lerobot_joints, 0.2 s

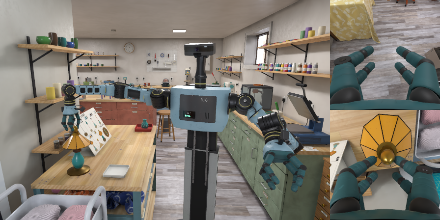R joints 63 104 -62 68 96 -94 -44, 276 -703 1071, 0 1 -100, 99 16 0, 31, tips 19 -23 131, 19 24 132, -19 23 131, -19 -23 131. L joints 27 47 -11 115 27 -79 124, 598 348 1110, 80 14 -58, 17 -98 0, 41, tips 18 29 131, 19 -29 131, -19 -29 131, -19 29 131. Torso joints 750. Base. Camera 1234 208 1441, -92 -32 -21, -33 94 1
{"right_j1.pos": 62.7, "right_j2.pos": 103.9, "right_j3.pos": -61.7, "right_j4.pos": 67.6, "right_j5.pos": 95.6, "right_j6.pos": -93.9, "right_j7.pos": -43.9, "right_grip.pos": 27, "right_thumb_x.pos": 19.1, "right_thumb_y.pos": -22.7, "right_thumb_z.pos": 131.2, "right_index_x.pos": 18.6, "right_index_y.pos": 24.1, "right_index_z.pos": 131.5, "right_middle_x.pos": -18.6, "right_middle_y.pos": 22.8, "right_middle_z.pos": 131.0, "right_ring_x.pos": -18.6, "right_ring_y.pos": -23.3, "right_ring_z.pos": 131.4, "left_j1.pos": 27.2, "left_j2.pos": 46.9, "left_j3.pos": -11.0, "left_j4.pos": 115.5, "left_j5.pos": 27.3, "left_j6.pos": -79.0, "left_j7.pos": 124.0, "left_grip.pos": 37, "left_thumb_x.pos": 18.3, "left_thumb_y.pos": 28.6, "left_thumb_z.pos": 131.0, "left_index_x.pos": 18.6, "left_index_y.pos": -28.8, "left_index_z.pos": 131.1, "left_middle_x.pos": -18.6, "left_middle_y.pos": -28.8, "left_middle_z.pos": 131.3, "left_ring_x.pos": -18.6, "left_ring_y.pos": 28.7, "left_ring_z.pos": 131.2, "t1.pos": 750.1, "forward.pos": 0.0, "left.pos": 0.0, "turn_left.pos": 0.0}

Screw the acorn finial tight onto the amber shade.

{"right_j1.pos": 62.4, "right_j2.pos": 102.5, "right_j3.pos": -60.5, "right_j4.pos": 68.4, "right_j5.pos": 94.3, "right_j6.pos": -94.4, "right_j7.pos": -80.4, "right_grip.pos": 26, "right_thumb_x.pos": 19.1, "right_thumb_y.pos": -22.3, "right_thumb_z.pos": 131.2, "right_index_x.pos": 18.6, "right_index_y.pos": 22.6, "right_index_z.pos": 131.3, "right_middle_x.pos": -18.6, "right_middle_y.pos": 22.4, "right_middle_z.pos": 130.5, "right_ring_x.pos": -18.6, "right_ring_y.pos": -23.3, "right_ring_z.pos": 131.4, "left_j1.pos": 27.2, "left_j2.pos": 46.9, "left_j3.pos": -11.0, "left_j4.pos": 115.6, "left_j5.pos": 27.3, "left_j6.pos": -79.0, "left_j7.pos": 124.0, "left_grip.pos": 37, "left_thumb_x.pos": 18.3, "left_thumb_y.pos": 28.7, "left_thumb_z.pos": 131.0, "left_index_x.pos": 18.6, "left_index_y.pos": -28.9, "left_index_z.pos": 131.0, "left_middle_x.pos": -18.6, "left_middle_y.pos": -29.0, "left_middle_z.pos": 131.3, "left_ring_x.pos": -18.6, "left_ring_y.pos": 28.9, "left_ring_z.pos": 131.2, "t1.pos": 750.1, "forward.pos": -0.1, "left.pos": 0.0, "turn_left.pos": 0.0}
